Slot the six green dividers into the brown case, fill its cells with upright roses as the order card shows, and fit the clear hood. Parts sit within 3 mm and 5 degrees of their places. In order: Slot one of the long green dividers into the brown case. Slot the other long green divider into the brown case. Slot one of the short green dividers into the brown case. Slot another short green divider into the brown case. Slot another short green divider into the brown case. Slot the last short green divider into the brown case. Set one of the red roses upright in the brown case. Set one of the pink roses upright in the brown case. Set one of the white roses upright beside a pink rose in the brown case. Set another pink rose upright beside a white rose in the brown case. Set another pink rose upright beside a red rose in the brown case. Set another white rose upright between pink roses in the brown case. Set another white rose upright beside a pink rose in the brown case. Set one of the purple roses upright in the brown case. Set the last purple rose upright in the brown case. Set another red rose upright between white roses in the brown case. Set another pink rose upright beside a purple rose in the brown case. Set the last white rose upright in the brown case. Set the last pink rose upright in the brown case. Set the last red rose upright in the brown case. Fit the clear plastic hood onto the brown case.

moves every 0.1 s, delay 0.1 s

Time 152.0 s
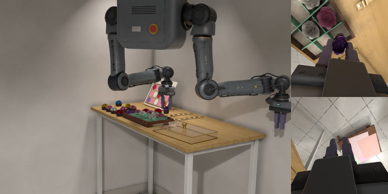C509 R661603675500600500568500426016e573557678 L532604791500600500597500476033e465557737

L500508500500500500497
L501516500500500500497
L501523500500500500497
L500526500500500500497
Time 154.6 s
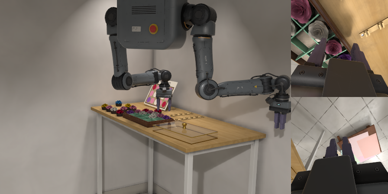C509 R661603675500600500568500426016e573557678 L528611815500600500597500476060e471557752

L493501549
L492501549
L492501548
L494501542
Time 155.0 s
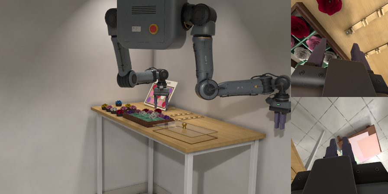C509 R661603675500600500568500426016e573557678 L525611835500600500597500476060e475556764

L495500534
L496500524
L497501517
L498501511e500495513
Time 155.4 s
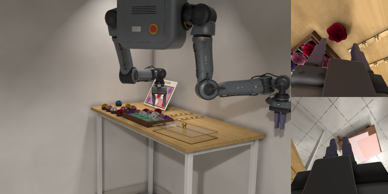C509 R661603676500600500568500426016e573557678 L523612850500600500597500476060e476552777

L499500507
hold
L500500500
hold
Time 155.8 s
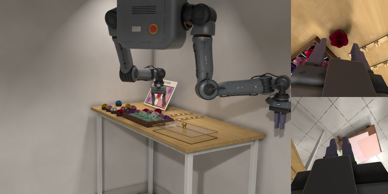C509 R661603676500600500568500426016e573557678 L522612854500600500597500476060e476551781

hold
hold
L499509500500500500497
L499518500
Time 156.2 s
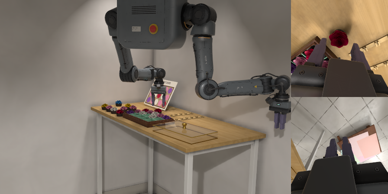C509 R661603676500600500568500426016e573557678 L522612854500600500597500476060e476551781

L499519500
L499516500
L500509500500500499497
L500503500500500500497
